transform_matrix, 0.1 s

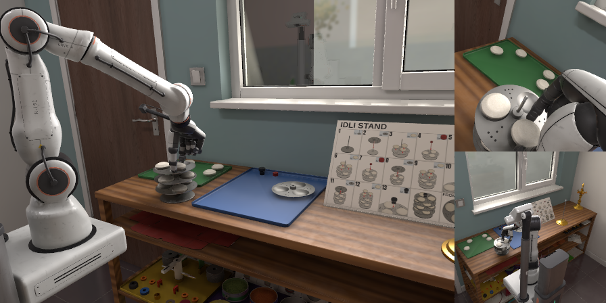R 491 -48 961, -7 21 -98, 95 31 0, 27, tips 21 34 177, 22 100 178, 9 62 94, -14 59 84, -31 58 76. Base. Camera -398 -873 1312, 80 55 -25, 55 -83 -6
matrix: -0.305 0.950 -0.065 0.491 0.927 0.312 0.207 -0.048 0.217 0.002 -0.976 0.961; gripper: 0.027; thumb: 0.021 0.034 0.177; index: 0.022 0.100 0.178; middle: 0.009 0.062 0.094; ring: -0.014 0.059 0.084; little: -0.031 0.058 0.076
base: 0.000 0.000 0.000

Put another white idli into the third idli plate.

matrix: -0.305 0.950 -0.066 0.491 0.927 0.312 0.207 -0.048 0.217 0.002 -0.976 0.961; gripper: 0.028; thumb: 0.021 0.032 0.177; index: 0.022 0.101 0.178; ring: -0.014 0.060 0.083; little: -0.030 0.058 0.077
